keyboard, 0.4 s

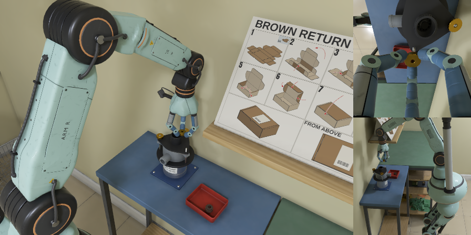R 40 592 726, -1 100 0, 91 1 42, 20, tips 0 -17 147, 17 9 147, -16 9 147. Base. Camera 834, 2 59 80, 100 -4 0

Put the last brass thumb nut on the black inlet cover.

> d15 f34 s7 e8 x15
